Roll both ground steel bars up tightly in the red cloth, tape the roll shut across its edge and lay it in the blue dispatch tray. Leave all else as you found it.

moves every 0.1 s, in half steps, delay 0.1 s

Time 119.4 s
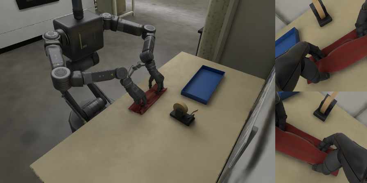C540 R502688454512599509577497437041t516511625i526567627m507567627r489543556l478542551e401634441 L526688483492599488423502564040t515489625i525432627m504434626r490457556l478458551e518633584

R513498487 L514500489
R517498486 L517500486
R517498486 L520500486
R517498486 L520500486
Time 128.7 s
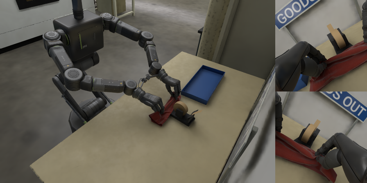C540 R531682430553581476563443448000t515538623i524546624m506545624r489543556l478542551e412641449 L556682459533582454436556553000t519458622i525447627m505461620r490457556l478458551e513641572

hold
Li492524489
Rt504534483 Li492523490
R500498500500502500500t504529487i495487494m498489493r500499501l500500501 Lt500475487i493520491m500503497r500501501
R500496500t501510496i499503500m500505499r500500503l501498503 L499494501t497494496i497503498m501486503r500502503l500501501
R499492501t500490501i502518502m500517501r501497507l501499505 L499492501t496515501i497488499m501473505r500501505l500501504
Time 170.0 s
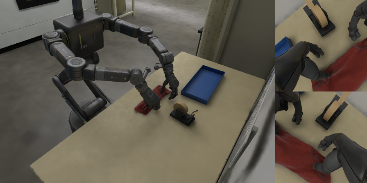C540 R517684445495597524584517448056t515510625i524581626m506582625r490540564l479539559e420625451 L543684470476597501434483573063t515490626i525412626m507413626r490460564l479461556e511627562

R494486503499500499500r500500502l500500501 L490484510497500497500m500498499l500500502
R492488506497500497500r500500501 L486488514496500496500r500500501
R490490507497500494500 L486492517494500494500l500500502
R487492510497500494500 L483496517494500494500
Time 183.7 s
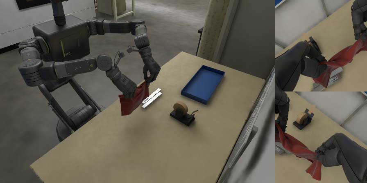C540 R484649419508598516585501448000t520543623i526553627m504534618r490543556l478542551e379607408 L508649448488598487432502574000t519463623i524451625m505462620r490457555l478458551e491611549

B500441500
B500448501
B500455501
B500466500
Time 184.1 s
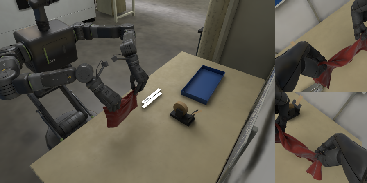C540 R469649399509598516585501448000t520543623i526553627m504534618r490543556l478542551e364607390 L492649428488598487432502573000t519463623i524451625m505462620r490457555l478458551e476611531

B500477500
B500489500
hold
hold
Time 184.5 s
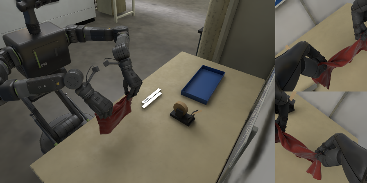C540 R463649393509598516585501448000t520543623i526553627m504534618r490543556l478542551e361607386 L487649422489598487432502573000t519463623i524451625m505462620r490457555l478458551e473612526

hold
hold
R494498497500500500500
hold
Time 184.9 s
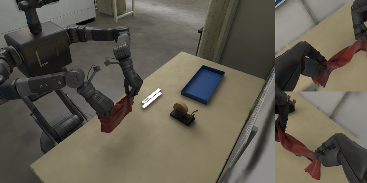C540 R464649394508598516585501448000t520543623i526553627m504534618r490543556l478542551e360607386 L488649423488598487432502573000t519463623i524451625m505462620r490457555l478458551e473611526

hold
hold
R499496501
hold
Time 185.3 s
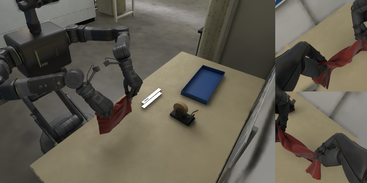C540 R464649394508598516585501448000t520543623i526553627m504534618r490543556l478542551e360607386 L487649423488598487432502573000t519463623i524451625m505462620r490457555l478458551e473611526

hold
hold
hold
hold
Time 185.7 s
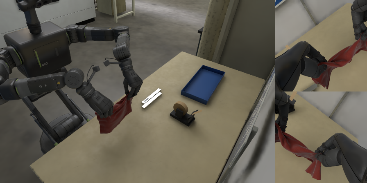C540 R464648394508598516585501448000t520543623i526553627m504534618r490543556l478542551e360607386 L487649423488598487432502573000t519463623i524451625m505462620r490457555l478458551e473611526

hold
hold
hold
hold
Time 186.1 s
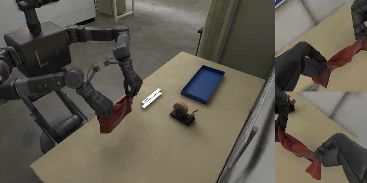C540 R464648394508598516585501448000t520543623i526553627m504534618r490543556l478542551e360607386 L487649423488598487432502573000t519463623i524451625m505462620r490457555l478458551e473611526

hold
hold
hold
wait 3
R484498513 L484496513
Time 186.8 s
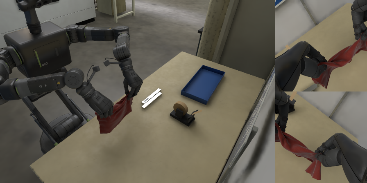C540 R464649394508598516585501448000t520543623i526553627m504534618r490543556l478542551e360607386 L487649423488598487432502573000t519463623i524451625m505462620r490457555l478458551e473611526

R468498527 L468496527
R445498544 L446496543
R431498555 L431498555
R425498561e453492482 L422498561
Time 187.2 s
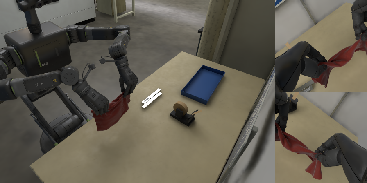C540 R455649401508598515585501448000t520543623i526553627m504534618r490543556l478542551e354607383 L478649430489598487432502573000t519463623i524451625m505462620r490457555l478458551e474612534

R424498563e458490486 L422500561e504494549
R422500564e459490487 L422500561e502492544
R422500564e463494489 L424500563e500496540
R424500563e469494492 L424498563e500498537
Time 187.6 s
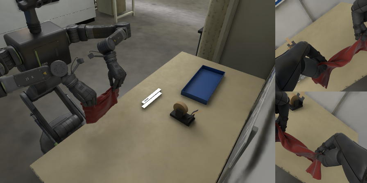C540 R440649414509598515585501448000t520543623i526553627m504534618r490543556l478542551e345605380 L463649442489598486432502573000t519463623i524451625m505462620r490457555l478458551e475611543

R425502561e472496494 L424502563e500496534
R432512557e477500494 L430512557e499500527
R441528548e484508496 L441528548e500510520
R461548531 L461548531e501522513
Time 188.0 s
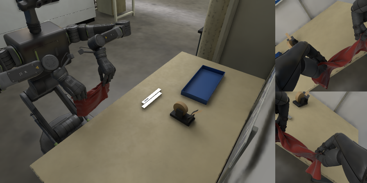C540 R426652425509598515585500448000t520543623i526553627m504534618r490543556l478542551e340605379 L450652454489598486432503573000t519463623i524451625m505462620r490457555l478458551e474611549

R477560517 L479560516e501530504
R492564509 L492564506e500534500
R497566503 L496566501e500536497
R510556493 L510556493e500530497
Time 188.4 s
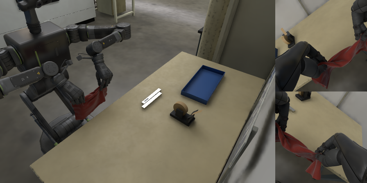C540 R424664427508598515585501448000t520543623i526553627m504534618r490543556l478542551e340611378 L447664456488598487432502573000t519463623i524451625m505462620r490457555l478458551e475617550

R521544482 L521544482
R532532473 L532532473
R537528469 L539528469
R538526467 L539526469
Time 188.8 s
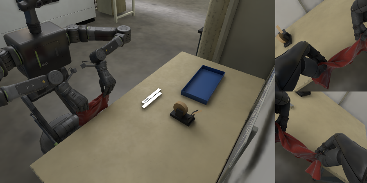C540 R429672422508598516585501448000t520543623i526553627m504534618r490543556l478542551e342616378 L453672451488598487432502573000t519463623i524451625m505462620r490457555l478458551e475622548

R537524469 L538524470
R534524472 L532524473
R531522474 L530520476
R527520476e514506506 L528520477e500504483
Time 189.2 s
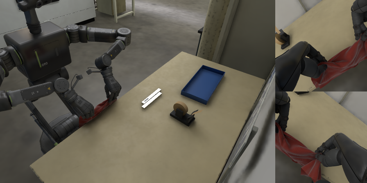C540 R437678416508598516585501448000t520543623i526553627m504534618r490543556l478542551e345619379 L460678445488598487432501574000t519463623i524451625m505462620r490457555l478458551e475625545

R527520479 L528520477
R528520477 L528520477
R528522477 L528522477
R525518477 L524518479
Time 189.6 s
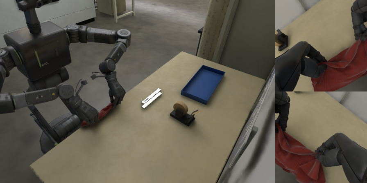C540 R442682411508598516585501448000t520543623i526553627m504534618r490543556l478542551e348621380 L466682440488598487432501574000t519463623i524451625m505462620r490457555l478458551e474626541

R521516482 L521514482
R513508490 L513508490
hold
hold
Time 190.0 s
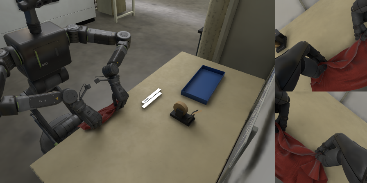C540 R446685409508598516585501448000t520543623i526553627m504534618r490543556l478542551e350623381 L469685437488598487432502574000t519463623i524451625m505462620r490457555l478458551e474627540

hold
R497498500
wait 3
R499498501t500528485i492480491m500501499r500500501 L499500501t501471486i494516492m499504496r500501501l500500501
Rt497509495i497494497m502516505r500499502l500500502 Lt498488495i498501498m501489502r500502504l500500503
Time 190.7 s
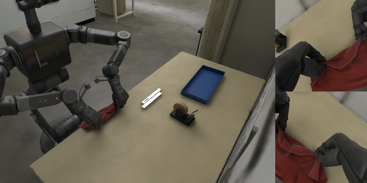C540 R446685409508598516585501448000t520543623i526553627m504534618r490543556l478542551e349623380 L469685438488598487432502573000t519463623i524451625m505462620r490457555l478458551e474627540

Rt495486501i499513500m502532508r500499505l501497505 Lt497508501i501484501m501477504r500503508l501502506
Rt495477502i498515499m502535508r500498505l501497507 Lt496517502i500483500m501473505r500501505l501502507
Rt494473502i497519498m500530504 Lt496522503i500480500m500476504r500500503l500501503
Rt498486500i498511499m500513500r500500502l500500504 Lt498511501i499489500m500485502r500500502l500500502
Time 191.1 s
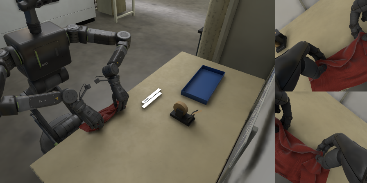C540 R446685409508598516585501448023t516528624i525565626m507566625r490541561l479539557e350623380 L469685438488598487432502573021t516473624i525436626m506437624r490459562l479460557e474627540

Rt500497500i499504500m500503500r500500502l500500502 Lt500503500i499495500m500493501
Rr500500502 Lr500500502l501501502
Rr500500502 Lt500499500r500500502
Rm500499500r500500502
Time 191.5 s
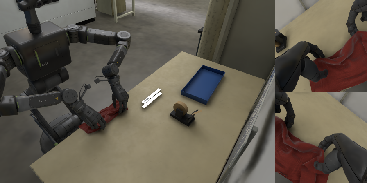C540 R446685409508598516585501448037t515521624i524572625m506573625r490541564l478539560e350623380 L469685438488598487432502573036t515479624i524428626m506427626r490460565l479461560e474627540

hold
Rr500499501
Rr500499501
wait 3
R499490501 L497488500
R499474501 L497472500
R487462504497502500500 L494460511501498499500
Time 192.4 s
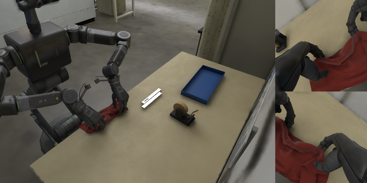C540 R446684409508598516585501448036t515521624i524572625m506572625r490540566l478539560e349622380 L469684437488598487432502573036t515479624i524428626m506427626r490460566l479461560e474627540

R468462507493504501500e486474494 L487464533504496496500
R446476514490508504500e479478493 L478478554506492491500e502480527
R431494519487512504500e475488492 L471496569508488489500
R419510522486512506500e476498493 L468508578511486489500
